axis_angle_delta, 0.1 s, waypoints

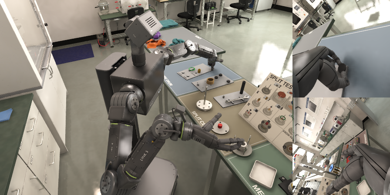R 476 -271 409, 69 73 4, 71 -65 -27, 81, tips 13 -10 103, 18 89 104, 3 90 105, -11 90 102, -24 88 86. L 331 813 11, 0 1 -100, 3 -100 -1, 10, tips 15 -24 90, 15 -54 91, 5 -38 53, -8 -35 48, -18 -35 43. Base. Camera 434 -729 852, -36 72 -60, 92 39 -8

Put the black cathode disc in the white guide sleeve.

right position: 0.0 0.0 0.0; rotation: 0.77 -0.63 -0.09 0.1
left position: -1.8 -1.0 0.6; rotation: -0.90 0.34 0.27 0.3; gripper: 0.0; thumb: 0.0 -0.5 -0.2; index: 0.1 0.4 -0.2; middle: 0.0 0.0 0.0; ring: 0.0 0.0 0.0; little: 0.0 0.1 0.1
base: 0.0 0.0 0.0
